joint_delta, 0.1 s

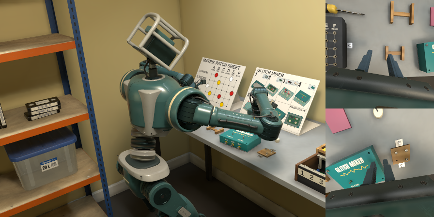R joints 70 44 -71 101 -103 96 54, 467 -200 76, 0 2 -100, -2 -100 -2, 19. L joints 93 54 -100 132 -120 74 73, 425 162 114, 45 -9 -89, -18 -98 1, 40. Torso joints 372. Base. Camera -654 -1226 828, 47 80 -37, 84 -53 -9

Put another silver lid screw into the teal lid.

R489553488497502467212500 B500500500
